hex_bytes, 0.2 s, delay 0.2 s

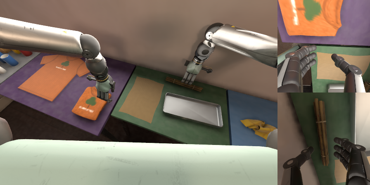R 333 568 466, 0 100 0, -42 0 -91, 55, tips 0 -37 145, 23 36 147, 0 36 147, -23 36 147. L -169 531 316, 0 100 -1, 38 1 92, 41, tips 0 31 145, 23 -28 147, 0 -28 147, -23 -28 147. Base. Camera 658, 0 85 53, 100 0 0

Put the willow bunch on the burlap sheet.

8087DB9518117F87F08F38008008008008008008008008008008008008047FF7FF800800800AB3800800800800800800800800800800800800800800800
